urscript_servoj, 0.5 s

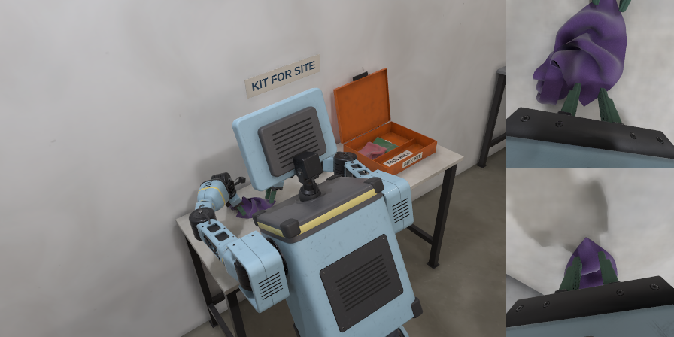R joints 104 24 -81 66 -89 76 -48, 625 -114 30, 1 32 -95, -100 5 0, 31. L joints 109 10 -90 51 -80 73 -55, 635 33 27, -3 -31 -95, -100 7 1, 32. Torso joints 400. Base. Camera -682 540 1213, 75 -34 -56, -49 -86 -13
servoj([1.8154, 0.4207, -1.4171, 1.1543, -1.5451, 1.3198, -0.8379]) # right
rq_move(184) # right
servoj([1.9013, 0.1685, -1.5773, 0.8962, -1.4047, 1.2760, -0.9598]) # left
rq_move(181) # left
set_torso([0.400])
set_base([0.000, 0.000, 0.0000])

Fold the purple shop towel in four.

servoj([1.7990, 0.4109, -1.4223, 1.1365, -1.5542, 1.3010, -0.8478]) # right
servoj([1.8822, 0.1525, -1.5797, 0.8643, -1.4087, 1.2614, -0.9795]) # left
rq_move(188) # left
set_base([0.000, 0.000, -0.0001])
